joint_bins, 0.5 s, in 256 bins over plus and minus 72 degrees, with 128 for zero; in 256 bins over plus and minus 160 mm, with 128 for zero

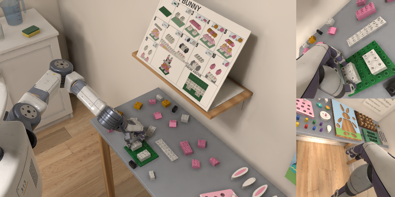R joints 68 62 -42 135 -112 102 -120, 444 -238 1027, 0 0 -100, 100 0 0, 96, tips 15 -12 123, 21 106 124, 4 106 125, -13 107 122, -28 104 102. L joints 52 77 -67 131 38 -82 89, 451 353 836, -1 -1 -100, -85 -53 1, 27, tips 15 -16 124, 15 -73 125, 6 -45 63, -10 -42 56, -22 -42 51. Torso joints 623. Base. Camera 449 -612 1944, 4 75 -66, 100 -6 0

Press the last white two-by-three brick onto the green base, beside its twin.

128 128 128 128 128 128 128 255 128 128 128 128 128 128 128 128 128 128 128 128 128 128 128 127 128 128 128 127 129 129 33 128 128 128 128 128 128 128 128 128 128 128 128 128 128 128 128 128 128 128
